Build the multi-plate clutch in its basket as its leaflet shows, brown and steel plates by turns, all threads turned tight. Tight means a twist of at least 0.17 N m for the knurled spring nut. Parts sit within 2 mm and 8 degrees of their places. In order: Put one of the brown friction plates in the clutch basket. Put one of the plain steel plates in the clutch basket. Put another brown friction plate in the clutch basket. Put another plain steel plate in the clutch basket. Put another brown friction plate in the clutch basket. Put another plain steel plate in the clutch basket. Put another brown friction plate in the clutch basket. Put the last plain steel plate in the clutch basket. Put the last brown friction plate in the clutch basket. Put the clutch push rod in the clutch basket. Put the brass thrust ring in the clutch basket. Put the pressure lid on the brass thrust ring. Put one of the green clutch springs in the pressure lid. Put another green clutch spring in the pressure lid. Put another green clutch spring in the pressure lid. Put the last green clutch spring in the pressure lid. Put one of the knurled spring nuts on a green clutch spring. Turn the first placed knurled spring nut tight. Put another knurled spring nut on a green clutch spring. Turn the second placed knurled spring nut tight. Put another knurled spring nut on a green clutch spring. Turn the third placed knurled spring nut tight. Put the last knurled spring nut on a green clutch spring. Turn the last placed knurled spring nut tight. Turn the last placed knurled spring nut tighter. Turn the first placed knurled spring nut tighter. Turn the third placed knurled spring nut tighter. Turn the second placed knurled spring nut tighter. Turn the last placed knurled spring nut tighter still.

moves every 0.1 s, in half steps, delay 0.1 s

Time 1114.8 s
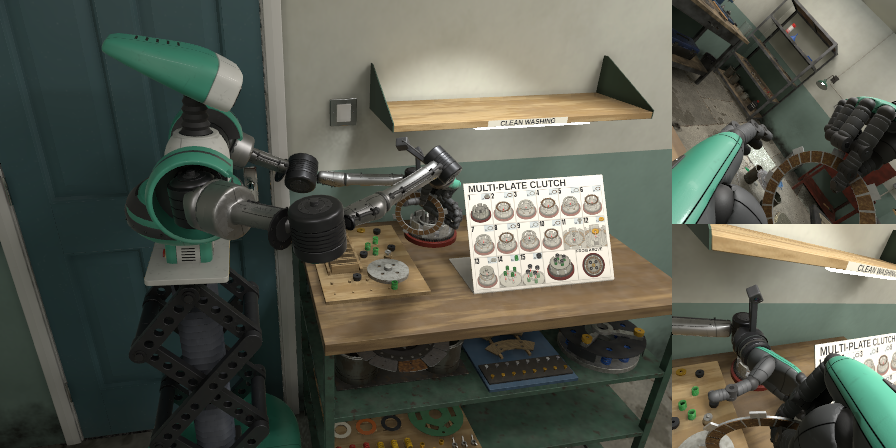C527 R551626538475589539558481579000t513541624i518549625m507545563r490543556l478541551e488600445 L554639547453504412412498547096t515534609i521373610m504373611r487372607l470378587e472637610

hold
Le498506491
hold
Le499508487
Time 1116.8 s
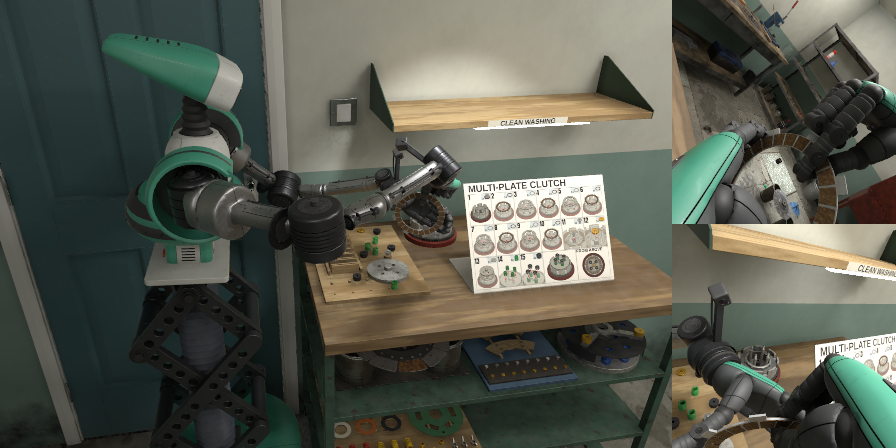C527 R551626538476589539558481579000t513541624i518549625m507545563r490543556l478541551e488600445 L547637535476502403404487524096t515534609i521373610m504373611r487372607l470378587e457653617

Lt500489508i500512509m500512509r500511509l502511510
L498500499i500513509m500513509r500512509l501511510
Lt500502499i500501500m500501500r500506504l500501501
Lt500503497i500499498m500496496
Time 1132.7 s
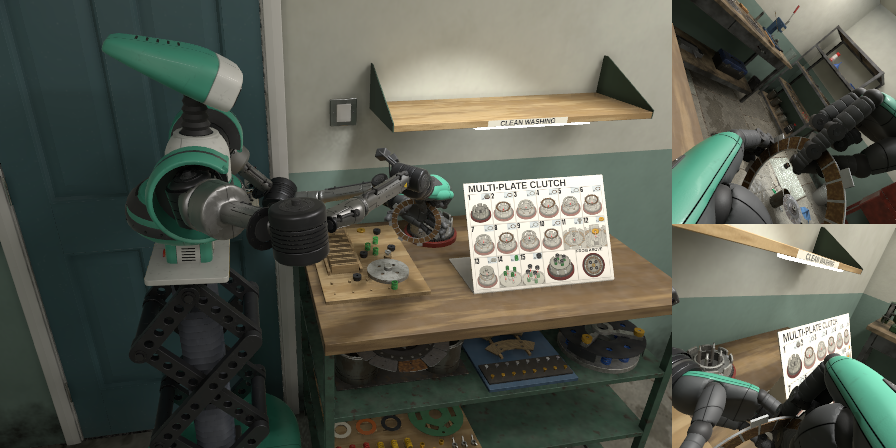C527 R552631537498588547579473554000t511542623i519548625m507545563r490543556l478541551e481596435 L546642535479507402403490520096t513522617i521382617m504386621r488381614l472393601e454658613

Lt500503498i500498498m500496498r500497498
Lt497509494i500493494m500490493r500492493l500491493
Lt500509493i500492493m500489492r500491493l497484485
Li500494495r500495496
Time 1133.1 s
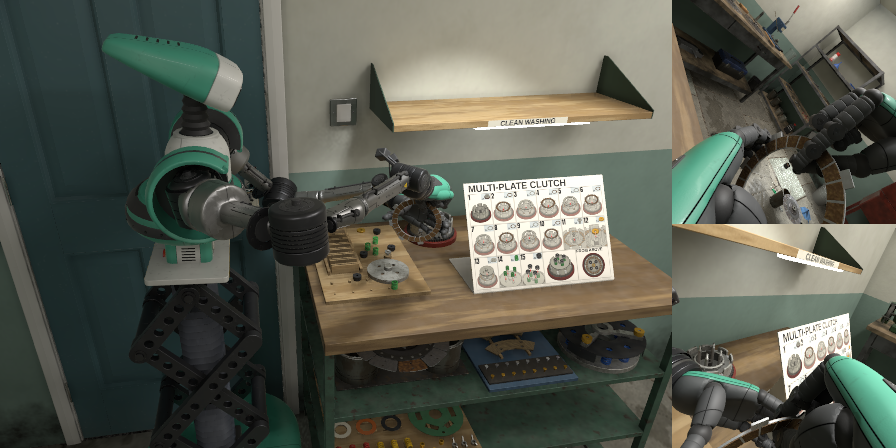C527 R552631537498588547579473554000t511542623i519548625m507545563r490543556l478541551e481596435 L546642535479507402403490520096t513530613i521377613m504378615r488374608l473388597e454658613

Li500498498r500499500
Lr500501501l499496496
Lr500501501
hold
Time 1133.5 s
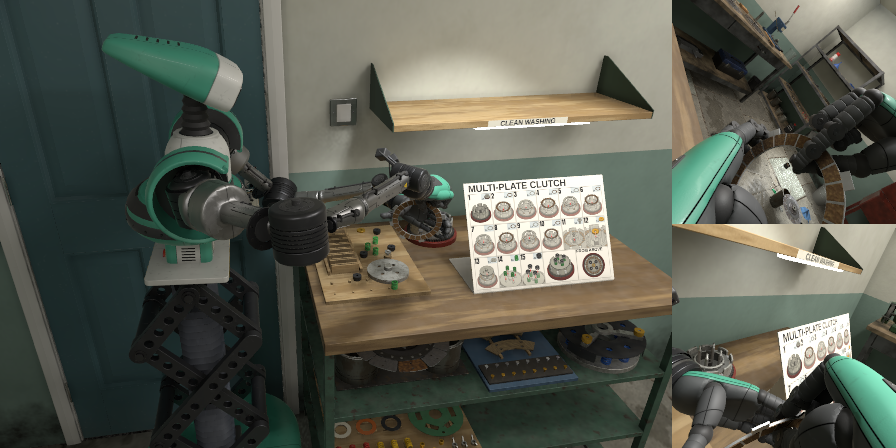C527 R552631537498588547579473554000t511542623i519548625m507545563r490543556l478541551e481596435 L546642535479507402403490520096t515533609i521373609m504372611r488371607l471378588e454658613

hold
hold
L499498502
L503498513
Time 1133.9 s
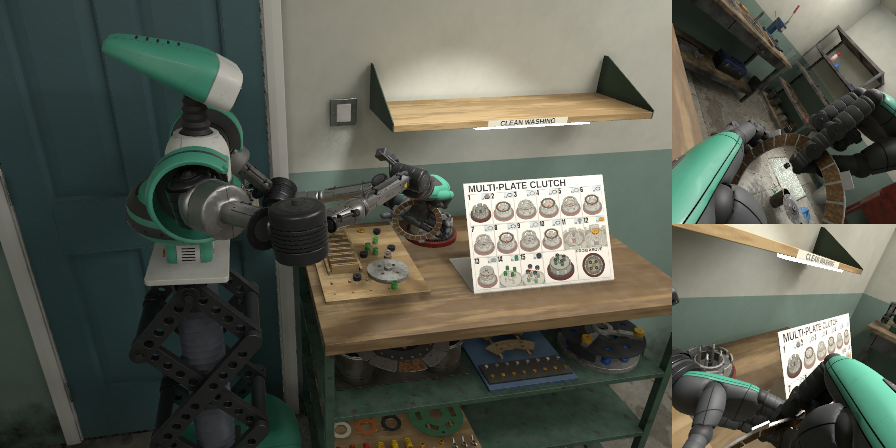C527 R552631537498588547579473554000t511542623i519548625m507545563r490543556l478541551e481596435 L546642535479507402403490520096t515533609i521373609m504372611r488372607l470377586e454658613

L507498529
L508498538
L507496533
L504498522
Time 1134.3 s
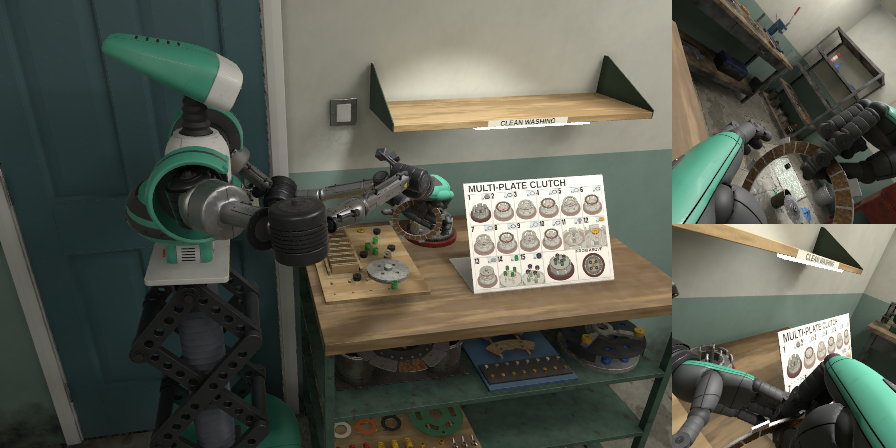C527 R552631537498588547579473554000t511542623i519548625m507545563r490543556l478541551e481596435 L548641540479507402403490520096t515533609i521373609m504372611r488372607l470377586e454657614

hold
L499498502
hold
hold
hold
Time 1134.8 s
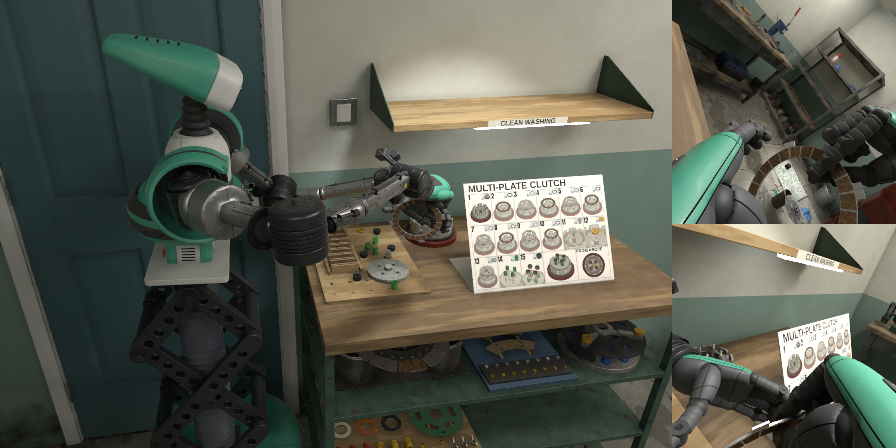C527 R552631537498588547579473554000t511542623i519548625m507545563r490543556l478541551e481596435 L548641542479507402403490520096t515533609i521373609m504372611r488372607l470377586e454657615

hold
Le498510477
Le495518457
Le496520449
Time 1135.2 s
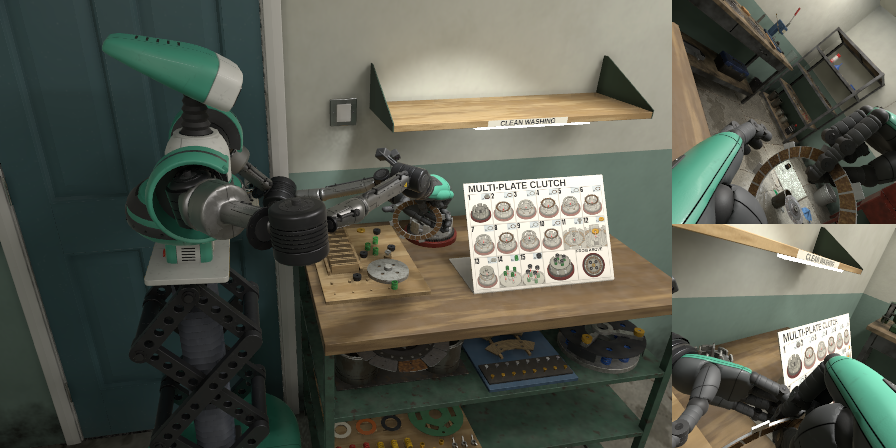C527 R552631537498588547579473554000t511542623i519548625m507545563r490543556l478541551e481596435 L548641543479507402403490520096t515533609i521373609m504372611r488372607l470377586e454657614

Le498514462
hold
hold
hold
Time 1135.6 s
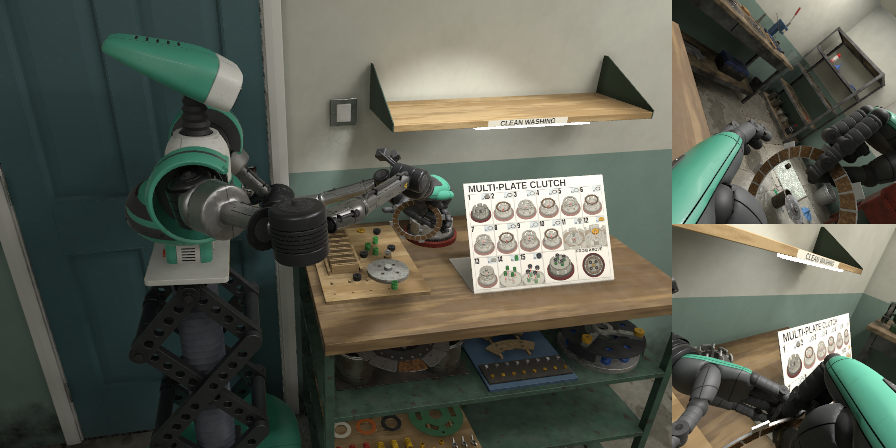C527 R552631536498588547579473554000t511542623i519548625m507545563r490543556l478541551e481596435 L548641542479507402403490520096t515533609i521373609m504372611r488372607l470377586e453660606

R504500501500510500500 L510504503497506503500t500502498i500498499m500498498r500498498l499498498
R511504499500518500500 L522506504492512506500e530474496
R517510499500526500500 L533508507488516507500e547458496
R521512500501532498500 L535510508487518509500t500501499l500499499
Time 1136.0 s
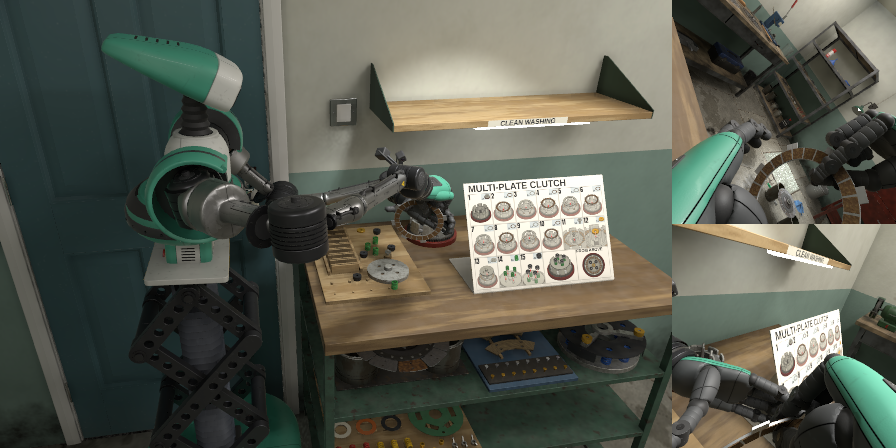C527 R554632536502588547584473547000t511542623i519548625m507545563r490543556l478541551e481595436 L551642543473502404404488526096t515535608i521372609m504371609r488370605l469376585e457658606

R518508501501530498500 L528508506490514507500
R514504502501524498500 L513502504493508504500
R508500500 L504500501498504501500
R502500501500504500500
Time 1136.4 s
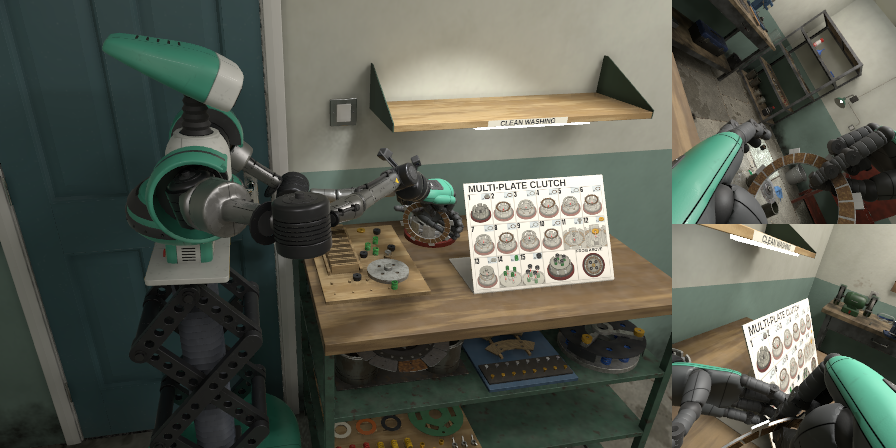C527 R558634537512588546591472530000t511542623i519548625m507545563r490543556l478541551e482594437 L555643544465494407408486536096t515535607i521371608m504370609r488370605l469376584e465650603

hold
R498500499
hold
L497498495507502498500
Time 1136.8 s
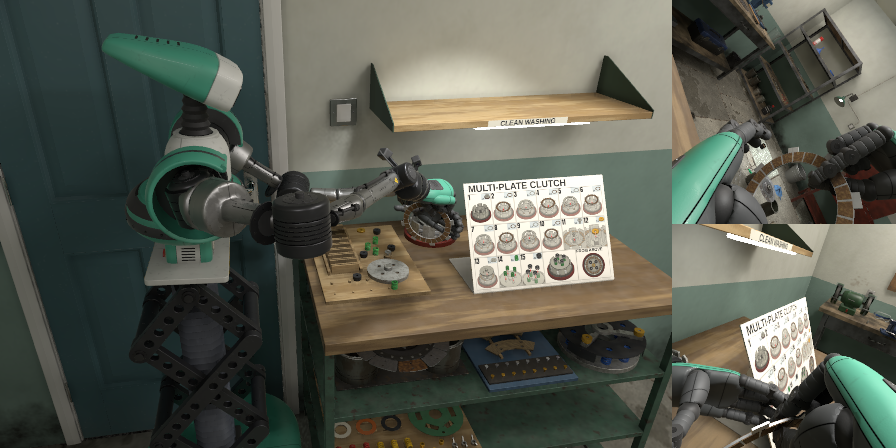C527 R558634536512588546591472530000t511542623i519548625m507545563r490543556l478541551e482594437 L555643544464494407408486536096t515535607i521371608m504370609r488370605l469376584e466649603

L495496488512504495500
L491494481517504492500
L486496475517504492500
L485498473512504495500
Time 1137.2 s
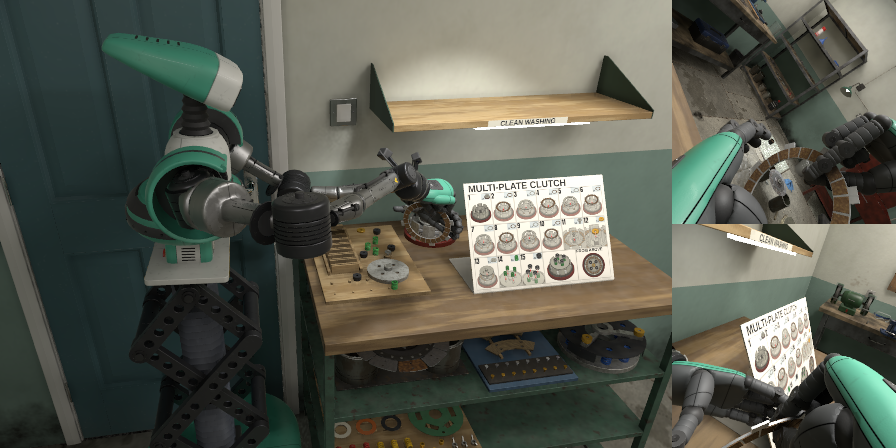C527 R558634536512588546591472530000t511542623i519548625m507545563r490543556l478541551e482594437 L554643541462504408408486537096t515535607i521371608m504370609r488370605l470376584e466648604

L485502473
L487502478
L492502483
L496502491
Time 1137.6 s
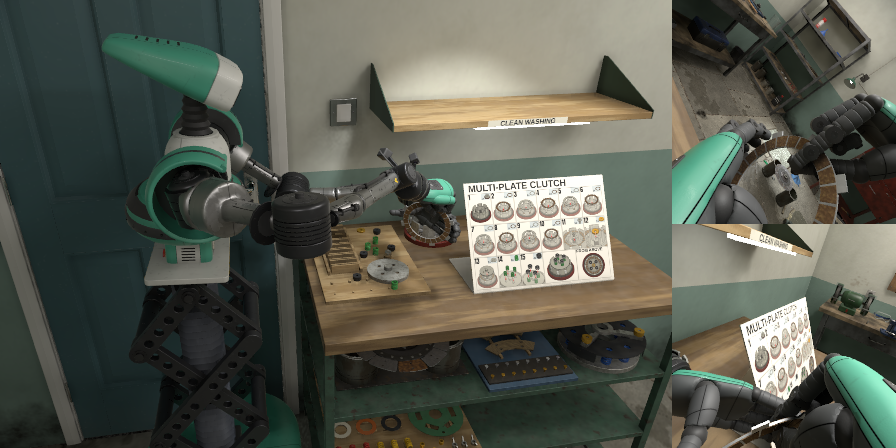C527 R558634536512588546591472530000t511542623i519548625m507545563r490543556l478541551e482594437 L551643536461508408409486538096t515535607i521371608m504370609r488370605l470376584e465650603

hold
hold
hold
L498498499
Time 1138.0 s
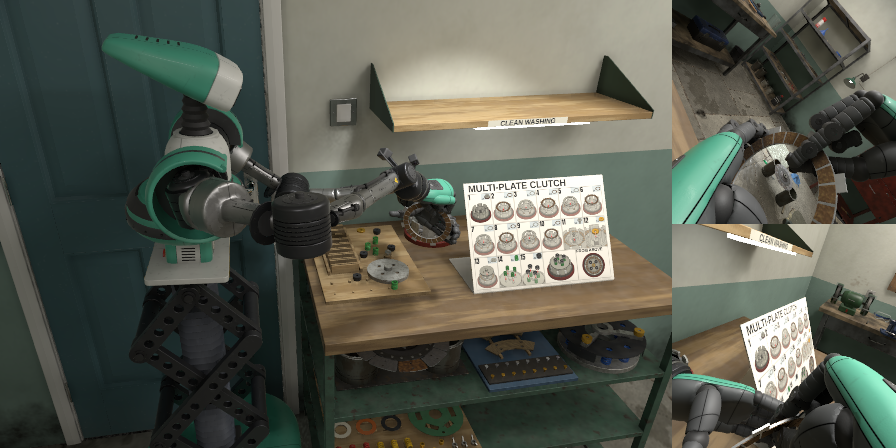C527 R558634536512588546591472530000t511542623i519548625m507545563r490543556l478541551e482594437 L551643535461508408409486538096t515535607i521371608m504370609r488370605l470376584e465650603

L494498498
hold
L494500498
hold
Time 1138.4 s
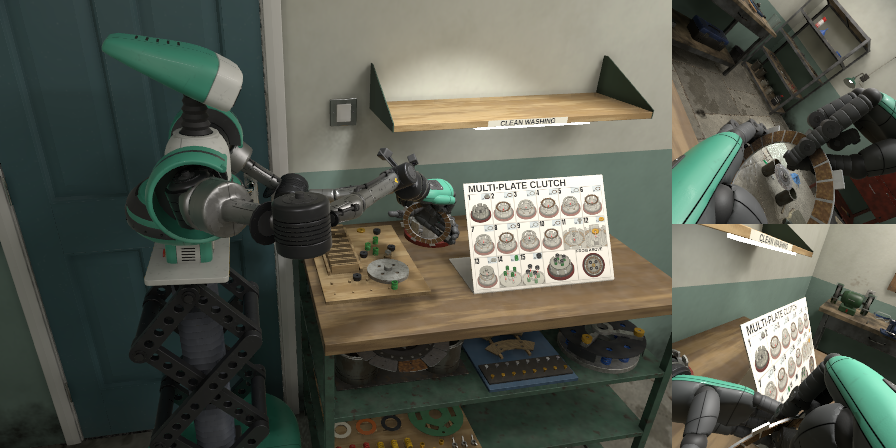C527 R558634536512588546591472530000t511542623i519548625m507545563r490543556l478541551e482594437 L550643535461508408409486538096t515535607i521371608m504370609r488370605l470376584e464651603

hold
hold
Lt500496505i500507506m500506505r500506505l502505506
Lt500490509i500512510m500512510r500511509l502510510
Li500504503m500513509r500512509l502511511
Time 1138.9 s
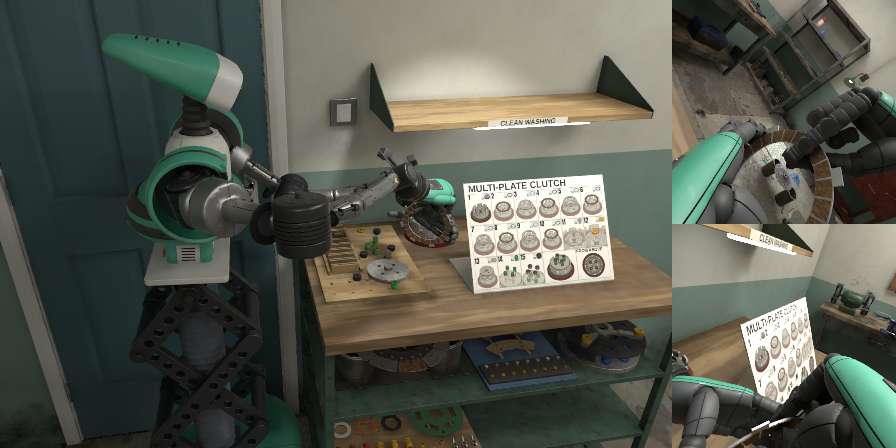C527 R558634536512588546591472530000t511542623i519548625m507545563r490543556l478541551e482594437 L550643535461508408409486538096t515535607i521371608m504371609r488370605l470376585e464651603

Lt500502498i500497497m500512508r500498498l501510509
Lt500502498i500505503m500499499r500501500l500503503
Rt505510497i500491496 Lt500498500i500508505m500497497r500501500l500501501
Li500509505r501500500
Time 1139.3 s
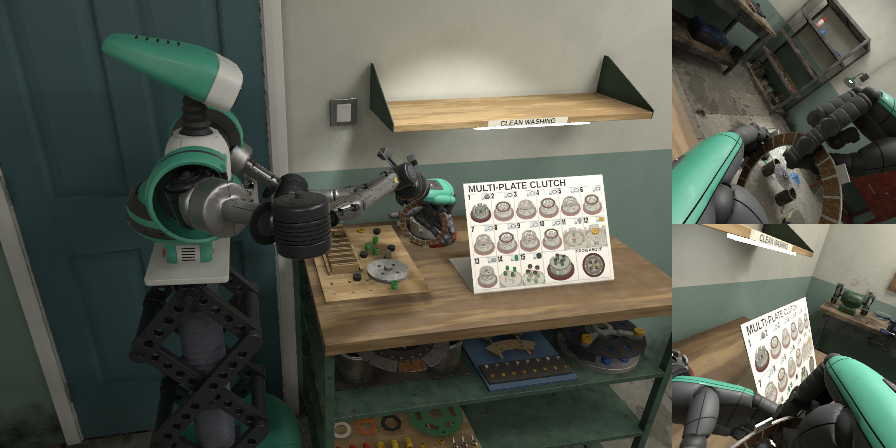C527 R558634536512588546591472530000t511542623i519547625m507545563r490543556l478541551e482594437 L550643535461508408409486538096t515531612i521377613m504385620r487377611l472389598e464651603

Lt500496503i500506503m500500499r500499500l500501501
Lt501497502i500505503m500502502l500502502
hold
Rt505511497i500490496 Lt500497501i500505503m500503502r500501500l500503502
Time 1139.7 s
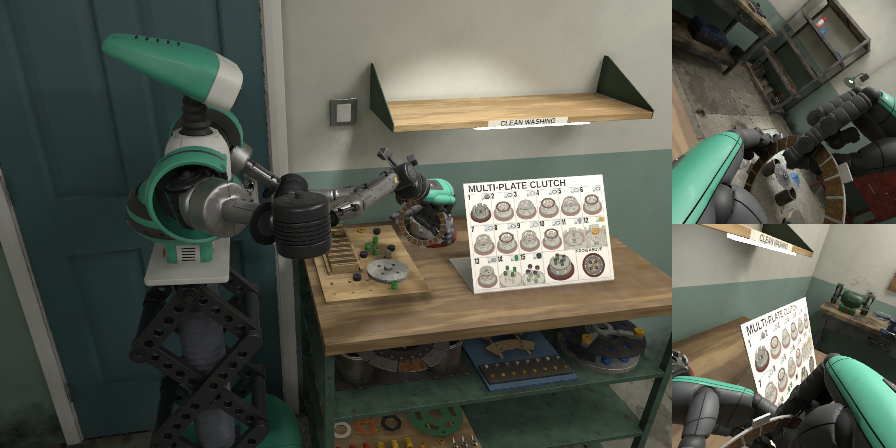C527 R558634536512588546591472530000t511542623i519548625m507545563r490543556l478541551e482594437 L550643535461508408409486538096t515525615i521384618m504382618r488378612l472390598e464651603

Lt500497501i500506503m500503501l500503502
Ri502489495 Li501507503m500503501
Rt506511497i502490496 Lr500499500
Rt506510497i501492497
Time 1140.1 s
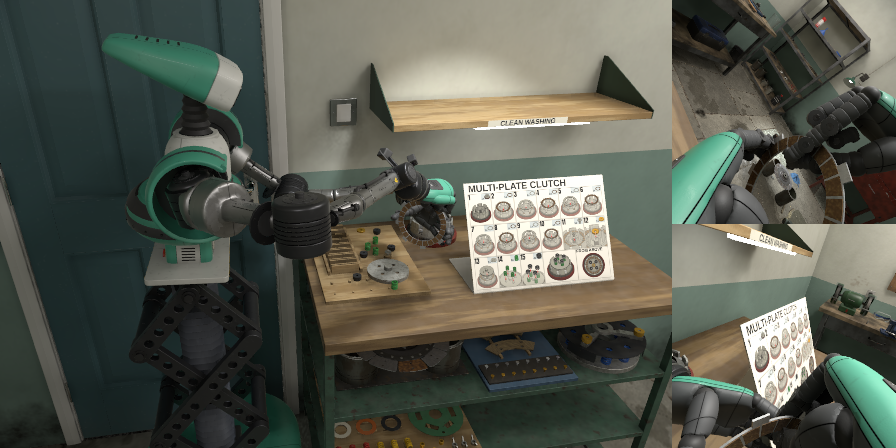C527 R558634536512588546591472530000t510541624i517548625m507545563r490543556l478541551e482594437 L550643535461508408409486538096t515522617i521384619m504386620r488379612l472393601e464651603

Ri500492497
Ri501490496
Rt506510497 Lr500501501
Ri502491496
hold
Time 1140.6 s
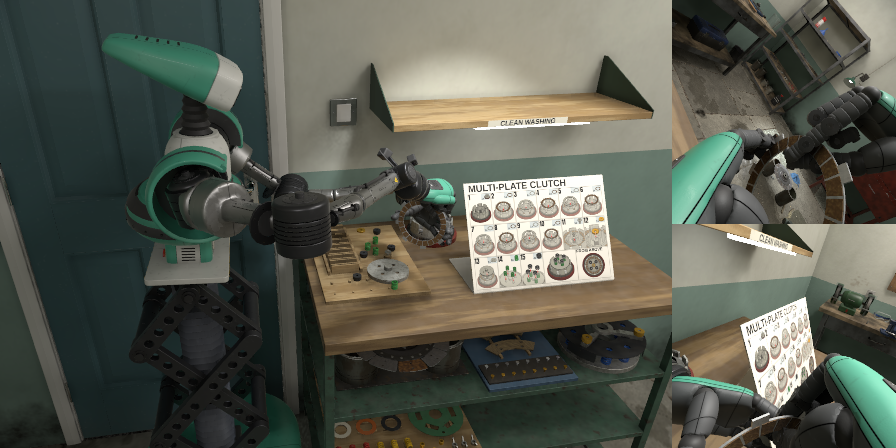C527 R558634536512588546591472530000t510541624i517548625m507545563r490543556l478541551e482594437 L550643535461508408409486538096t515522617i521385619m504387620r488378612l472394601e464651603

Ri501492497 Li499506503r500502501
Ri500491497
Ri501490496
hold
